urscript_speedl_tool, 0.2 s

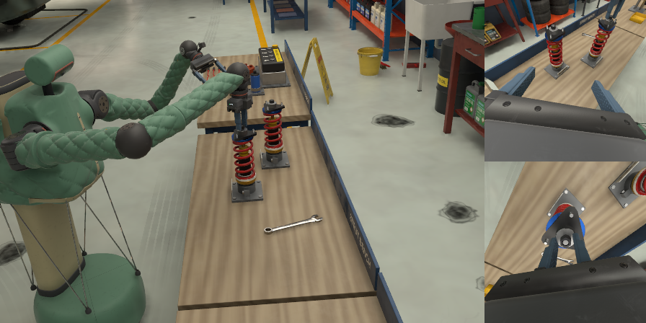R -57 775 1837, 0 100 -1, 56 1 83, 29. L -181 714 2303, 59 50 -63, -78 16 -60, 110. Base. Camera 1825, -3 45 89, 100 7 0

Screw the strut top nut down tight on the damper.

speedl(in_tool([-0.002, 0.001, 0.003, 0.00, -0.01, -2.04]), a=5) # right
rq_move(187) # right
speedl(in_tool([0.000, 0.000, 0.000, 0.00, 0.00, 0.00]), a=5) # left
rq_move(0) # left
set_base([0.000, 0.000, 0.00])
